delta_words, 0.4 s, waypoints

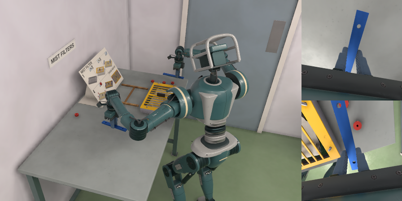R 230 1067 1881, 0 100 1, 39 -1 92, 21. L -197 1068 1275, 0 100 -1, 47 1 88, 21. Base. Camera 1171, 1 57 82, 100 -2 0

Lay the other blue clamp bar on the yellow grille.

R left 43 down 15 near 32 ccw 7 close 9 L right 58 down 2 away 54 cw 40 tipright 1 close 10 B499500500
